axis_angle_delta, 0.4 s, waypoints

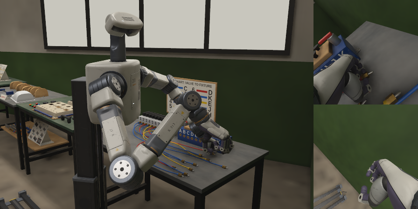R 500 -256 317, 0 0 -100, 100 0 0, 16, tips 17 25 106, 17 69 108, 6 44 74, -10 41 66, -22 40 60. L 486 475 11, 7 -7 -99, -72 -70 0, 0, tips 17 -35 106, 19 -58 106, 6 -43 64, -10 -41 57, -22 -41 52. Base. Camera 479 -1259 728, -19 96 -22, 98 20 0

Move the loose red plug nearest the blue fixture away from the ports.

right position: -0.1 -0.1 0.0; rotation: 0.72 -0.07 -0.69 0.3; gripper: 1.6; thumb: 0.0 -0.2 0.0; index: 0.0 0.1 0.0; middle: 0.0 0.0 -0.1; ring: 0.0 0.0 -0.1; little: 0.0 0.0 0.0
left position: -4.8 -4.7 1.6; rotation: 0.24 -0.80 0.55 0.2; gripper: 0.0; thumb: 0.4 -2.4 -1.7; index: 0.5 2.3 -1.6; middle: 0.0 -0.1 -0.1; ring: 0.0 0.0 0.0; little: 0.0 0.0 -0.1
base: 0.0 0.0 0.0
